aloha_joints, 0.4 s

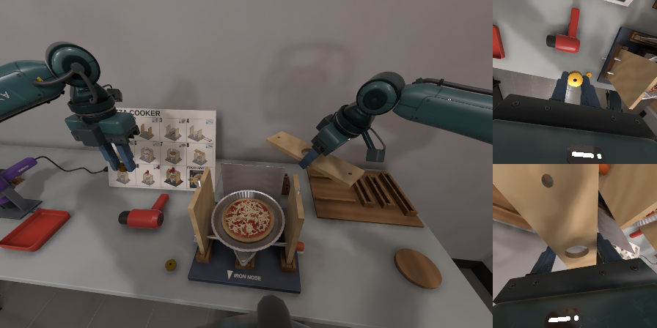R joints 100 41 -93 96 94 -67 8, 543 -120 998, 29 31 -90, -73 68 0, 72. L joints 98 66 -82 105 -82 105 40, 427 331 1023, -1 0 -100, 0 -100 0, 25. Torso joints 354. Base. Camera 115 10 1295, 78 9 -61, 11 -99 0
[1.718, 1.144, -1.425, 1.825, -1.432, 1.832, 0.703, 0.23, 1.740, 0.719, -1.622, 1.675, 1.641, -1.178, 0.145, 0.65, 0.354, 0.000, 0.000, 0.000]

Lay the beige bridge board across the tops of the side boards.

[1.742, 1.105, -1.410, 1.766, -1.427, 1.869, 0.687, 0.16, 1.783, 0.645, -1.529, 1.726, 1.777, -1.267, -0.027, 0.56, 0.355, 0.000, 0.000, 0.000]
